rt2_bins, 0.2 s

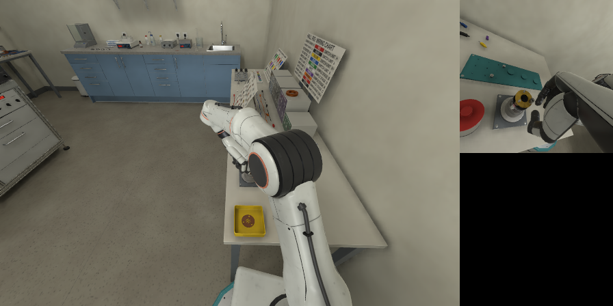R 540 226 110, -1 -4 -100, -32 -95 4, 4, tips 24 48 154, 25 85 156, 9 61 105, -14 57 93, -30 55 85. Camera 23 178 682, 72 17 -68, 23 -97 0

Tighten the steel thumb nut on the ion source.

0 128 115 129 128 128 128 246 128 128 128 128 129 129 128 128 128 128 128 128 128 128 128
